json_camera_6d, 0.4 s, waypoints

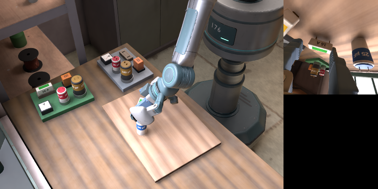R -18 56 1162, -52 45 73, -28 72 -64, 75. Camera 944, -3 -67 -74
{"arm": {"position": [-0.018, 0.056, 1.162], "rotation": [0.807, 0.534, 0.253, -0.275, 0.719, -0.638], "gripper": 0.075}}

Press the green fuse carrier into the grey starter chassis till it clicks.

{"arm": {"position": [-0.019, 0.055, 1.162], "rotation": [0.807, 0.533, 0.254, -0.275, 0.720, -0.637], "gripper": 0.035}}
